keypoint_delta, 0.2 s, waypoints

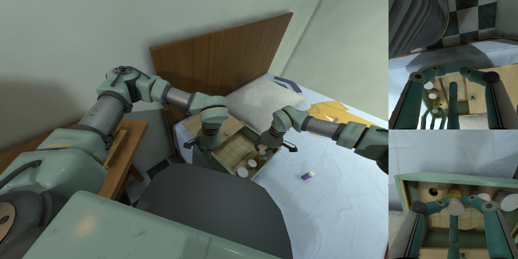R 353 589 339, 1 100 -5, -97 0 -23, 26, tips 0 -17 146, 21 12 146, -18 13 146. L 54 490 283, 0 100 0, -85 0 52, 30, tips 0 23 147, 20 -12 147, -20 -11 147. Base. Camera 1208, 0 77 64, 100 0 0

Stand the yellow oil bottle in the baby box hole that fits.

R500508500485499496514499503t500512495i484492493m516492492 L500500500496500502504500498t500500500i500500500m500500500 B500500500
